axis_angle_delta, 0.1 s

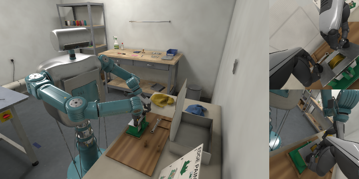R 480 75 114, 0 0 -100, -43 90 0, 2, tips 17 33 107, 19 56 110, 6 43 69. L 467 200 114, 0 0 -100, -100 -9 0, 2, tips 18 -33 107, 19 -56 108, 6 -43 69. Base. Camera 907 -539 721, -52 73 -45, 82 57 -2

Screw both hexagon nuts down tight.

right position: 0.0 0.1 -0.1; rotation: 0.00 0.00 -1.00 9.5; gripper: 0.0; thumb: 0.3 2.1 -1.3; index: 0.5 -2.2 -1.7; middle: 0.0 0.0 -0.2
left position: 0.1 -0.1 -0.1; rotation: 0.01 0.00 -1.00 9.3; gripper: 0.0; thumb: 0.2 -2.1 -1.3; index: 0.4 2.0 -1.4; middle: 0.0 0.0 -0.2
base: 0.0 0.0 0.0
